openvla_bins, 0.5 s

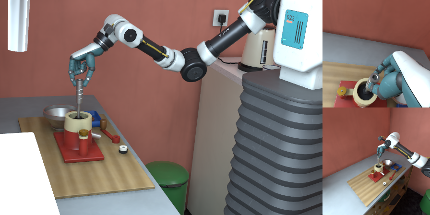R -265 -82 1594, -8 100 -1, -100 -8 -4, 7, tips 16 31 124, 16 62 125, 7 45 63, -10 42 56, -22 41 51. Base. Camera 714, 8 -94 -33

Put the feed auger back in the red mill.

124 161 139 128 128 128 0 128 128 128 128 128 128 128 128 128 128 128 128 128 128 128 128 128 128
